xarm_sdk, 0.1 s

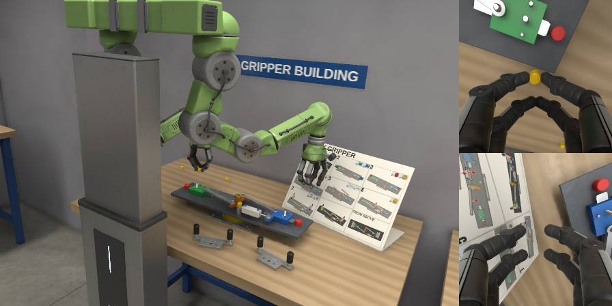R 428 -398 1009, 0 1 -100, -94 34 0, 23, tips 19 -19 147, 18 19 147, -18 19 147, -18 -19 146. L 360 62 978, 1 1 -100, -32 95 1, 11, tips 19 13 146, 18 -14 146, -18 -5 146, -18 7 146. Base. Camera -803 -823 1534, 80 51 -32, 55 -83 4
right.set_servo_cartesian([428.5, -398.4, 1009.5, 179.9, 0.3, -110.2])
right.set_gripper_position(152)
right.move_thumb(18.8, -19.3, 146.7)
right.move_index(18.4, 19.3, 147.0)
right.move_middle(-18.4, 18.8, 146.6)
right.move_ring(-18.4, -18.9, 146.4)
left.set_servo_cartesian([360.1, 62.0, 978.0, 179.7, 0.9, -161.1])
left.set_gripper_position(75)
left.move_thumb(18.5, 12.6, 146.2)
left.move_index(18.4, -14.5, 146.2)
left.move_middle(-18.4, -5.0, 146.0)
left.move_ring(-18.4, 6.7, 146.0)
base.move(0.0, 0.0, 0.0)

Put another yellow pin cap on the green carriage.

right.set_servo_cartesian([428.4, -398.5, 1009.5, 180.0, 0.3, -110.2])
right.set_gripper_position(155)
right.move_thumb(18.8, -19.4, 146.6)
right.move_index(18.4, 19.4, 146.9)
right.move_middle(-18.4, 18.6, 146.9)
right.move_ring(-18.4, -19.0, 146.4)
left.set_servo_cartesian([325.1, 21.6, 976.5, 180.0, 0.3, -154.6])
left.set_gripper_position(0)
left.move_thumb(18.5, 5.9, 143.6)
left.move_index(18.4, -4.7, 142.6)
left.move_middle(-18.4, 3.8, 142.1)
left.move_ring(-18.4, -1.4, 142.3)
base.move(0.1, 0.0, 0.0)
